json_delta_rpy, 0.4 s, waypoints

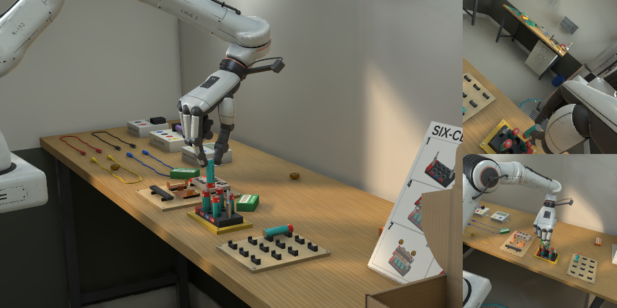R 497 -290 153, -4 0 -100, -100 -7 4, 4, tips 22 48 177, 23 84 178, 10 63 94, -14 59 85, -31 57 76. Camera -331 -1728 567, 51 83 -24, 85 -53 -3

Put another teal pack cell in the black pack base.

{"arm": {"position": {"x": 0.6, "y": 1.9, "z": -11.9}, "rotation": {"roll": 0.3, "pitch": 0.3, "yaw": -0.6}, "grip": 0.00, "thumb": {"thumb_x": -0.1, "thumb_y": 4.1, "thumb_z": -1.2}, "index": {"index_x": 0.6, "index_y": -4.4, "index_z": -1.2}, "middle": {"middle_x": -0.1, "middle_y": -0.1, "middle_z": -0.2}, "ring": {"ring_x": -0.1, "ring_y": 0.2, "ring_z": -0.1}, "little": {"little_x": 0.4, "little_y": 0.0, "little_z": -0.2}}}
